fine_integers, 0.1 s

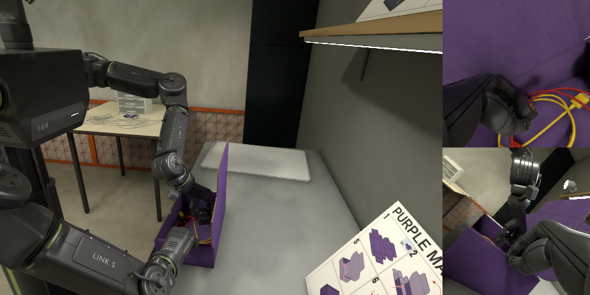R 517 -125 902, 6 65 -76, 7 76 65, 0, tips 11 36 103, 19 42 105, 4 45 105, -11 38 103, -24 40 92. L 536 17 883, 1 0 -100, -92 -38 -1, 29, tips 13 -18 104, 18 -60 105, 3 -60 105, -10 -60 102, -23 -59 92. Base. Camera 687 -594 1392, -15 90 -40, 98 18 3
51663,-12452,90228,1368,29102,10778,0,1099,3564,10318,1862,4184,10534,350,4486,10514,-1076,3831,10257,-2352,3964,9152,53562,1682,88291,-26047,17425,-65,2909,1308,-1844,10426,1779,-5983,10548,324,-6043,10533,-1036,-6044,10218,-2312,-5925,9168,0,0,0

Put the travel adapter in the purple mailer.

51663,-12300,89501,1429,29189,10608,0,1279,3743,10301,1821,3909,10517,365,4104,10481,-1075,3824,10257,-2347,3959,9152,53631,1684,86877,-26049,17430,-46,1448,1269,-3641,9932,1750,-4920,10317,339,-5575,10408,-1073,-5807,10148,-2283,-5848,9166,-3,15,1
